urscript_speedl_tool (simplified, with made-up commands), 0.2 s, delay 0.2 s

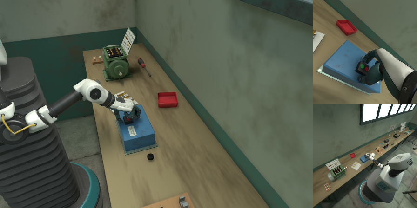R -135 651 758, 10 99 3, 94 -10 32, 52, tips 15 13 124, 23 80 125, 7 80 125, -10 40 66, -22 39 59. Base. Camera 747, -1 60 80, 100 1 0

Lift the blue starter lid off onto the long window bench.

speedl(in_tool([0.000, 0.000, 0.000, 0.00, 0.00, 0.00]), a=5)
rq_move(144)
set_thumb([0.000, 0.012, 0.000])
set_index([0.000, -0.013, 0.000])
set_middle([0.000, -0.012, 0.000])
set_ring([0.000, 0.000, 0.000])
set_little([0.000, 0.000, 0.000])
set_base([0.000, 0.000, 0.00])
